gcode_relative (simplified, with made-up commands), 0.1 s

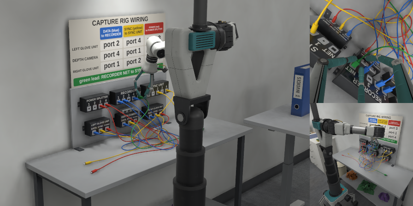R 572 -284 226, 30 -1 -95, -21 97 -8, 27, tips 0 -20 199, 17 10 199, -18 10 199. Base. Camera -1193 1428 843, 68 -69 -26, -71 -70 1

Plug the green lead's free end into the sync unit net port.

G91 G1 X-18.0 Y-1.1 Z6.0 A-0.3 B0.0 C-3.2 S27.2
